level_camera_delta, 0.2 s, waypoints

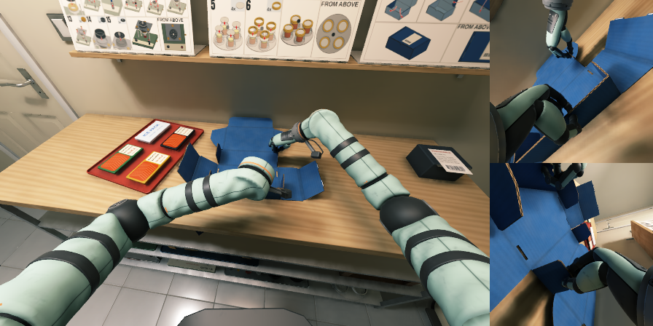R 123 443 501, 1 91 42, -100 -3 9, 0, tips 13 35 104, 20 44 105, 5 45 105. L 33 459 327, 1 100 0, -2 0 -100, 0, tips 14 -32 90, 16 -44 88, 5 -38 53. Base. Head 0 39. Camera 511, 0 72 70, 100 0 0

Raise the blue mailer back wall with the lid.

R498499457527496498500t503522489i497486493m499491495 L499504500500500500500t502486492i502509495m500500499 B500500500 E500500
